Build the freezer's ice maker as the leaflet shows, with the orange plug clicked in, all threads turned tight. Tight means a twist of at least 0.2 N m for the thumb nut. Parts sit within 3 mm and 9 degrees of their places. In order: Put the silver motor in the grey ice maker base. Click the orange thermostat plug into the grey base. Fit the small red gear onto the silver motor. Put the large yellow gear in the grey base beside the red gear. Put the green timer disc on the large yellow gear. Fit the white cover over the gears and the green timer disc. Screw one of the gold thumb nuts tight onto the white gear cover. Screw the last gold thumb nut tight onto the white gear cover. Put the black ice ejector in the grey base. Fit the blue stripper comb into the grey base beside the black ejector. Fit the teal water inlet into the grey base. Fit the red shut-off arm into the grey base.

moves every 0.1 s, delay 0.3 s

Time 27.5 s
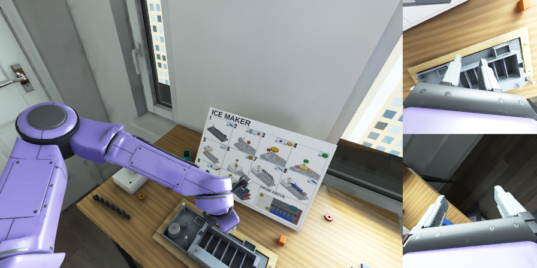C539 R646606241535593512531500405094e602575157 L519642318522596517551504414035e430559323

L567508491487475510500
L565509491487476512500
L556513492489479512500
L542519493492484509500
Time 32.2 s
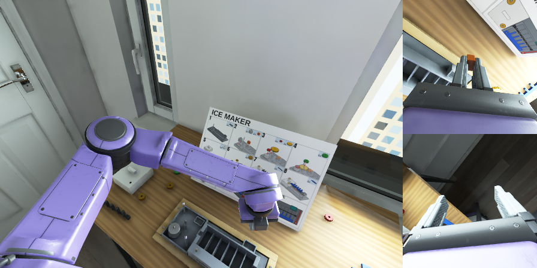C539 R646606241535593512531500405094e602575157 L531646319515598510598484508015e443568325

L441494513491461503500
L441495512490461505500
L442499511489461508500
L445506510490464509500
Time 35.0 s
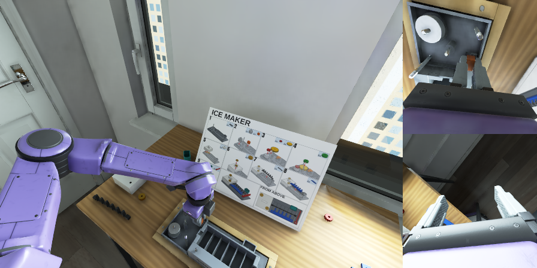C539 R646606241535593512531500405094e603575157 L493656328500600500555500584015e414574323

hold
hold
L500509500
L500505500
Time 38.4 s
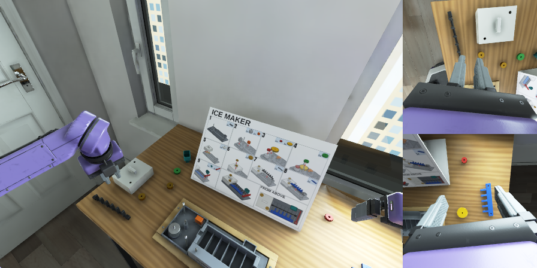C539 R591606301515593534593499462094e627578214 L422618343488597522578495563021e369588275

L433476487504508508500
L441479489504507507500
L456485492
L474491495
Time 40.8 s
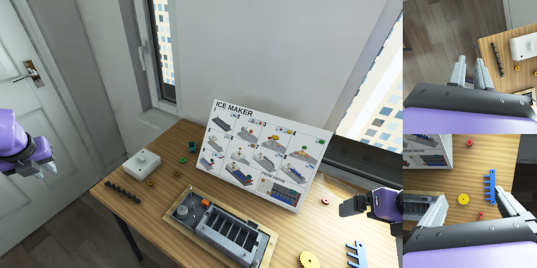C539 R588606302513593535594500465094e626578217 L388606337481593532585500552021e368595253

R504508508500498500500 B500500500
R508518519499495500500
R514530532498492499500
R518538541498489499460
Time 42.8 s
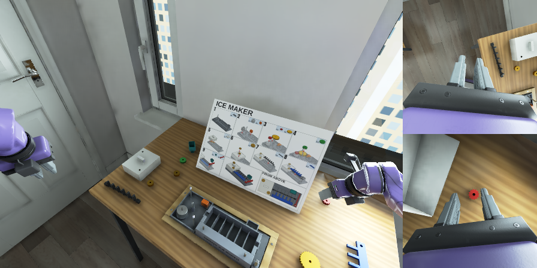C539 R607651346498593537600500505043e617595242 L388606337481593532585500552021e367595253

R502504501
R505512503
R506519504
R505523504
R502519503
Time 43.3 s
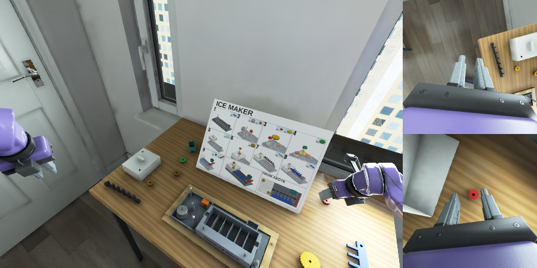C539 R608652346498593537600500505043e617596242 L388606337481593532585500552021e367595253

R501512501
hold
hold
hold
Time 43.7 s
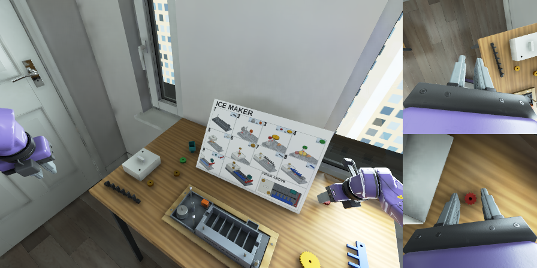C539 R609658347498593537600500505043e616598243 L388606337481593532585500552021e367595253

R500500500
R500500500500500500460
R500500500500500500460
R500500500500500500474
hold
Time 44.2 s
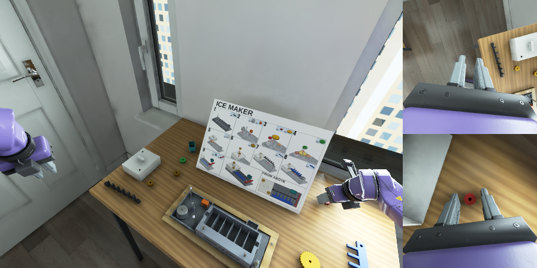C539 R609659347498593537600500505041e616598243 L388606337481593532585500552021e367595253

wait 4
R500485500500500499500
R501468498499500497500e504488498
R503449492497500492500e507478497
R501443483494500487500
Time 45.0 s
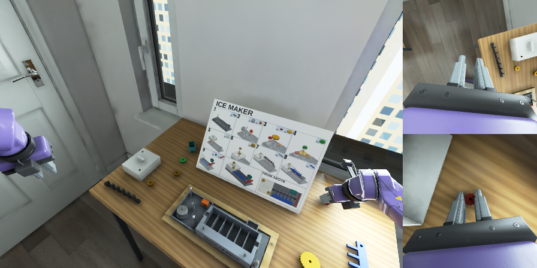C539 R609658347498593537600500505022e616598243 L388606337481593532585500552021e367595253

R489451469494498487500
R473466457494496489500
R456483450496494494500
R445493451497493497500
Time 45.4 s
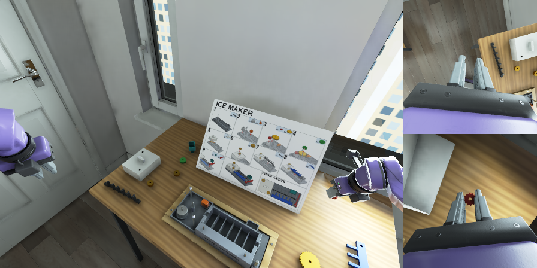C539 R609642343508594534599489505022e618591242 L388606337481593532585500552021e367595253

R436499459498492500500
R429501470499491502500e499504501
R424502481499491503500e493507515
R421503490499491503500e488510526
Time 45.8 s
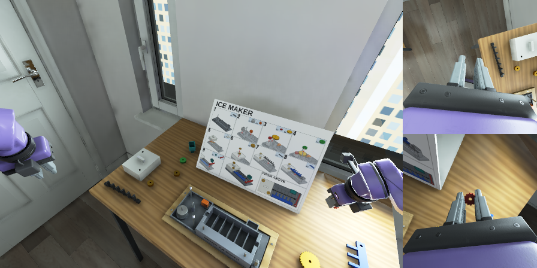C539 R594638329511594532598484513022e622587235 L388606337481593532585500552021e367595253

R421502497499491503500
R421502503499491504500
R421501507500491504500
R422501509500491504500
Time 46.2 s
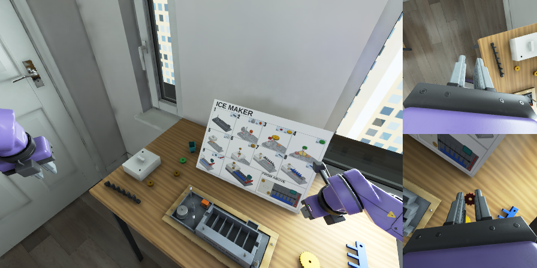C539 R570639324506595531597487522022e619589241 L388606337481593532585500552021e367595253

R422501509501491504500
R422500509501491504500e461509542
R422501509501491504500
R421501510501492504500
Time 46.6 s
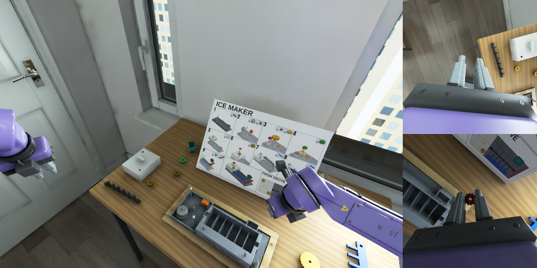C539 R545639327499595531594491532022e610591255 L388606337481593532585500552021e367595253

R422501510501492504500
R421501510501492504500
R422500510501491505500
R422501510501491505500
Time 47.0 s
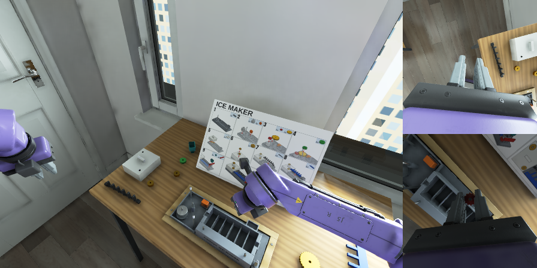C539 R521640330493595531591494540022e596593268 L388606337481593532585500552021e367595253

R422502510502491505500e441508521
R425504510502492504500e442509516
R439510508502493503500
R456516506
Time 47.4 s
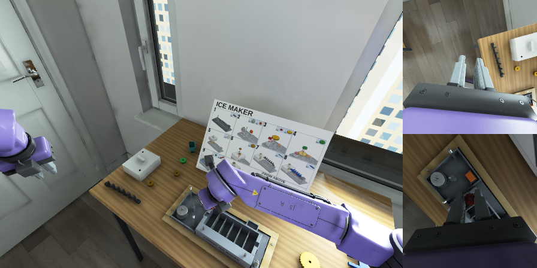C539 R496640333485594531587498548022e578595277 L388606337481593532585500552021e367595253

R476516503501497502500
hold
hold
hold
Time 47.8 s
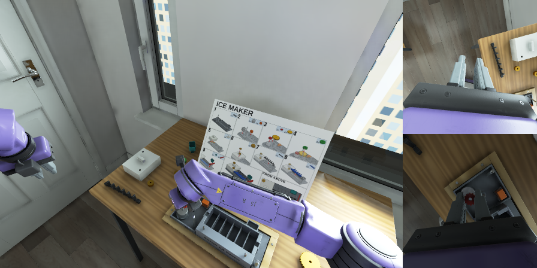C539 R479644335481593531584499554022e564597280 L388606337481593532585500552021e368595253

hold
hold
R502504500
R502508499
R502512499
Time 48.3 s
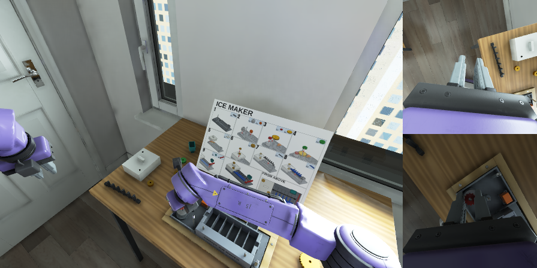C539 R478645336480593532584500554022e564598280 L388606337481593532586500552021e368595253

R501513499
R501513500
R500513500
hold
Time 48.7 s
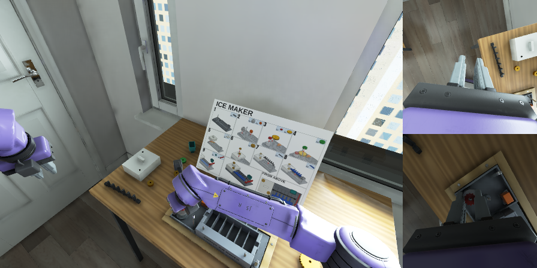C539 R479648336480593531584499554022e564600280 L388606337481593532585500552021e367595253

R500505500
hold
hold
R500502500499500500510
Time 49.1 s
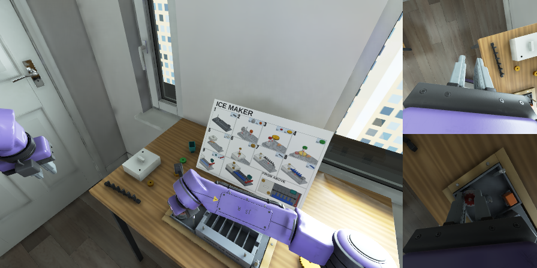C539 R479651336480593532584500554022e564601279 L388606337481593532585500552021e367595253

R500502500499500500506
R500501500
hold
R501492499
R501479500
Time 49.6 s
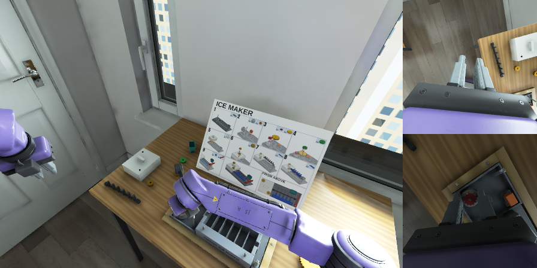C539 R479651336480593531584500554028e564602279 L388606337481593532585500552021e367595253

R510469497500504500500
R525465490498510501500
R544472483497516501500
R558483478496521502500e550498487
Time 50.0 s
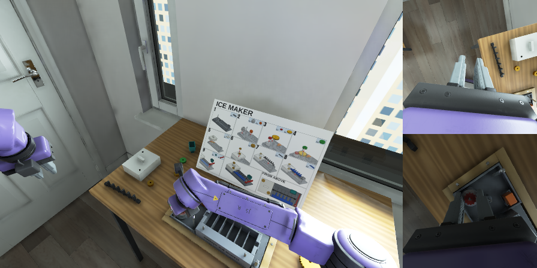C539 R479648336480593531584500554028e565599280 L388606337481593532585500552021e367595253

R565493476496523502500
R567500475495524503500
R568503474496525503540
R568504474496525503540
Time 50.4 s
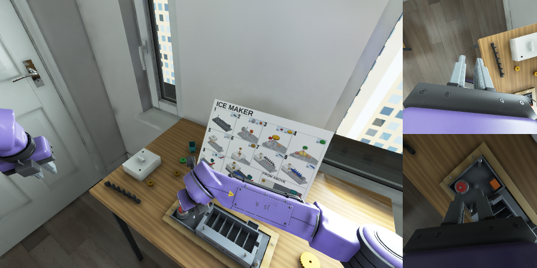C539 R492639331484593532592503539028e579597277 L388606337481593532586500552021e367595253

R568504473497525502540
R568504474497525502511
R568504474498525502500e545504456
R569504474498525501500e543503452
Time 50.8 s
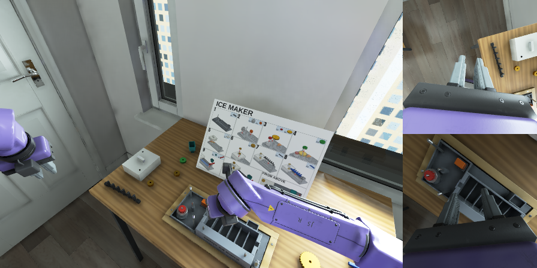C539 R513640322488594532599507514068e596599267 L388606337481593532586500552021e367595253

R569504474498526500500
R570504473498526498500
R570504473498527496500
R570504473498527494500
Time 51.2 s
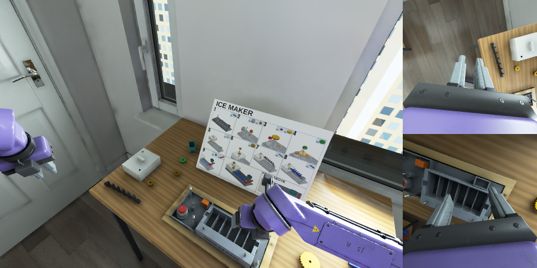C539 R534641314495595532599510487071e610600252 L388606337481593532586500552021e367595253

R569507473498526493500
R568511474499526493500e520492453
R557519478499521494500
R538527485499515496500
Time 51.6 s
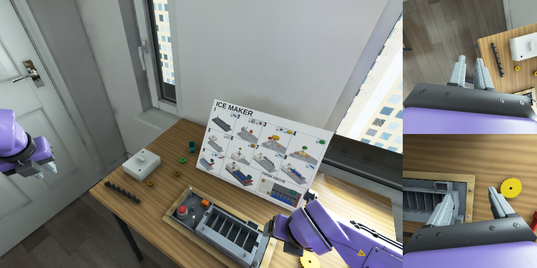C539 R555642306507595530591506459071e619596237 L388606337481593532586500552021e367595253

R520527492
R507519497500503498500
R502510499
hold
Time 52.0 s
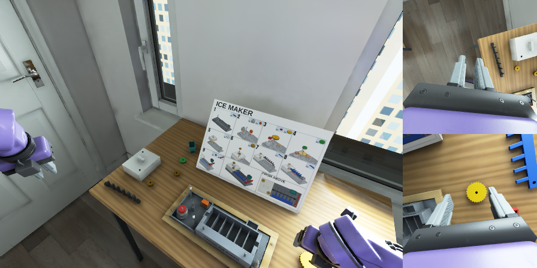C539 R572648299519595527580501440071e622596227 L388606337481593532585500552021e367595253

hold
hold
R501509500
R501517500
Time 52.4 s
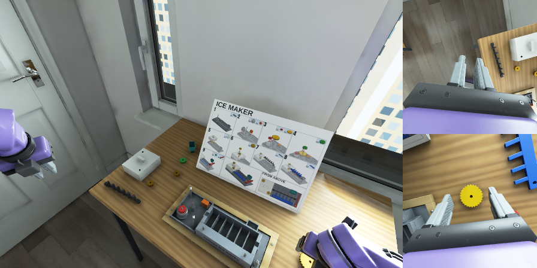C539 R573651299520594527579500439071e623597226 L388606337481593532585500552021e367595253

R501523500499500501500
R500522500
R500516500
hold
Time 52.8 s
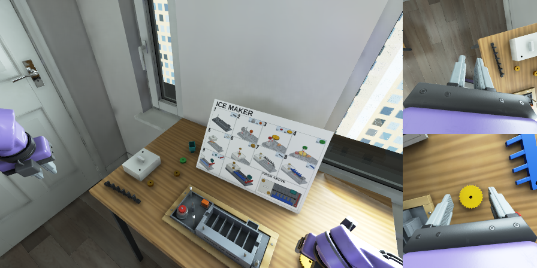C539 R573655299520594526579500439071e622598226 L388606337481593532586500552021e367595253

hold
hold
hold
R500500500500499500460
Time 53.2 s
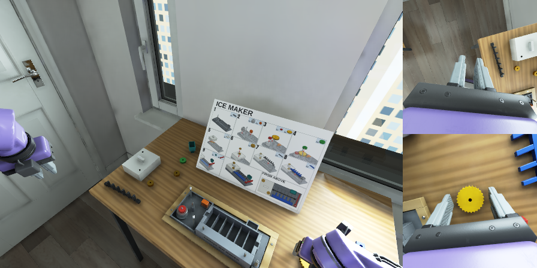C539 R573659299520595526579500439071e622599226 L388606337481593532585500552021e367595253

R500500500500499500460
R500500500500500500460
R500500500500500500490
R500500500500500500490
R500500500500500500490
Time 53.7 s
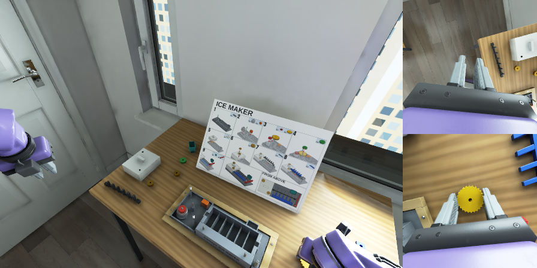C539 R573659299520595526580500439050e622599226 L388606337481593532585500552021e367595253

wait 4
R497487501
R492475503500499501500
R475468511501496504500
R458471519502494508500e490504529
R443478526503492511500e483512538
R436484529503491512500
R433487530503491511500
